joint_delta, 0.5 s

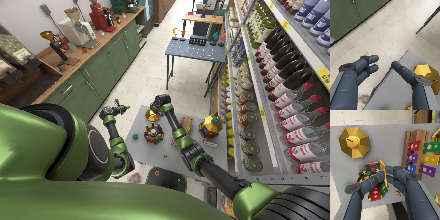R joints -42 27 78 19 -78 127, 520 179 256, 16 -15 -98, 2 -99 16, 0, tips 0 -7 143, 12 6 146, -12 6 146. L joints 45 0 97 49 -73 63, 511 512 211, 51 35 -79, 59 -81 2, 27, tips 0 23 146, 12 -22 147, -12 -21 147. Torso joints 813. Base. Camera 101 22 1006, 52 15 -84, 27 -96 0

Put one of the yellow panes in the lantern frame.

R396526460450527599501t500535474i500468479m500465476 L500500500500500500501t500500500i500500500m500500500 B500500500
